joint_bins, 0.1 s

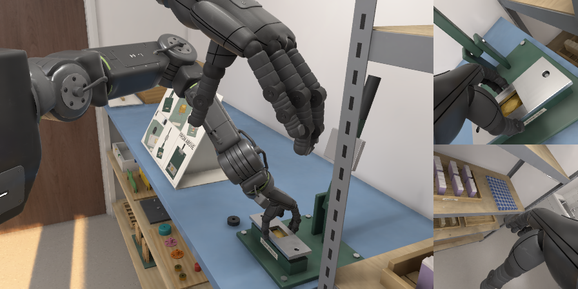R joints 147 4 -114 92 110 -69 80, 469 74 432, 0 0 -100, 100 0 0, 81, tips 13 -10 103, 18 89 104, 3 90 105, -11 90 102, -24 88 86. L joints 2 94 -36 120 34 -63 104, 386 478 60, -3 1 -100, -63 -78 1, 48, tips 12 -8 105, 20 -68 106, 5 -69 106, -9 -36 47, -18 -36 43. Torso joints 810. Base. Camera 582 -207 532, -42 83 -36, 89 46 1

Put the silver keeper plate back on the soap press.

128 128 128 128 128 128 128 255 128 128 128 128 128 128 128 128 128 128 128 128 128 128 128 128 126 128 126 126 128 128 105 128 128 128 128 128 128 128 128 128 128 128 128 128 128 128 128 128 128 128
